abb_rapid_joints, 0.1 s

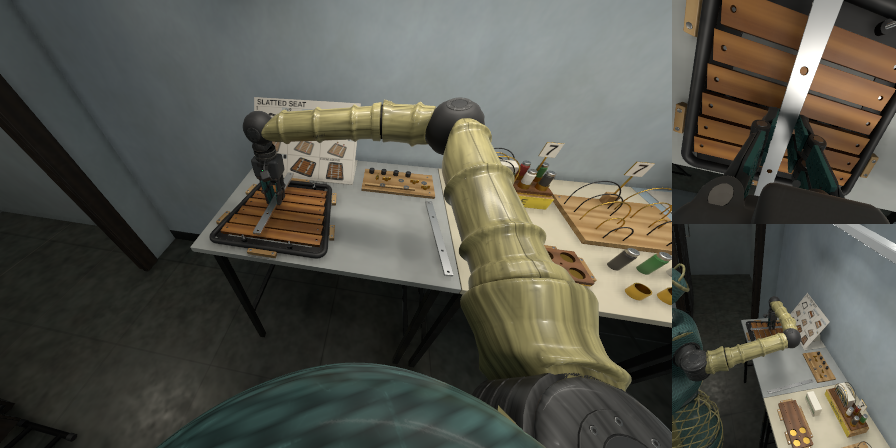R joints 100 27 77 89 100 83 -91, 808 -33 77, -1 0 -100, -48 -88 1, 24. Torso joints 562. Base. Head -18 45. Camera 128 -26 593, 67 -22 -71, -31 -95 0
MoveAbsJ [100.2,27.3,77.4,89.2,99.6,82.9,-91.0], vmax, fine, tool0;
g_MoveTo 23.6;
Set_torso [561.9];
Set_base [0.0,0.0,0.0];
Set_head [-18.1,45.0];

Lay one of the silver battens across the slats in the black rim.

MoveAbsJ [98.9,22.6,77.4,83.9,99.1,82.0,-91.5], vmax, fine, tool0;
g_MoveTo 0.4;
Set_base [-0.1,0.0,0.0];
Set_head [-18.0,45.0];
